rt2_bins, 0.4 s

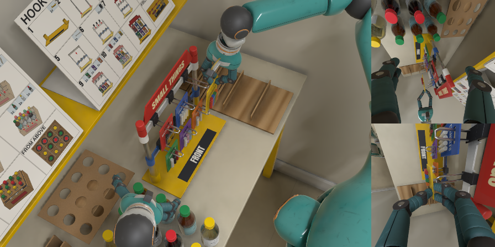R 489 -278 292, 22 1 -98, 98 -1 22, 0, tips 0 -8 145, 12 6 147, -12 7 146. L 481 94 303, 36 -54 -76, 93 12 35, 126, tips 0 75 145, 12 -74 147, -12 -74 147. Base. Camera 171 353 1208, 30 -44 -85, -88 -48 -6

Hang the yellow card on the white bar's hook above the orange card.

0 143 127 128 129 121 128 255 128 128 128 128 128 128 128 128 128 128 128 128 128 128 128 0 128 128 128 128 128 128 128 128 128 128 128 128
